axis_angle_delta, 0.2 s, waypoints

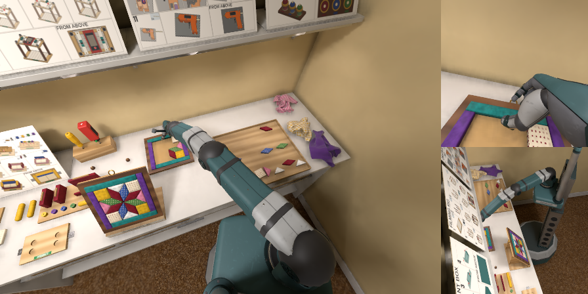R 592 619 47, -12 47 -87, 97 25 1, 24, tips 15 20 124, 15 73 126, 6 44 74. Base. Head 9 56. Camera 10 184 864, 55 9 -83, 15 -99 0

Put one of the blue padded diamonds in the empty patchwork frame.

position: 0.0 -2.2 2.2; rotation: -0.99 -0.15 0.00 1.5; gripper: 2.4; thumb: 0.0 -0.1 0.0; index: 0.0 0.0 0.0; middle: 0.0 0.0 0.0
base: 0.0 0.0 0.0
head: 0.1 0.0
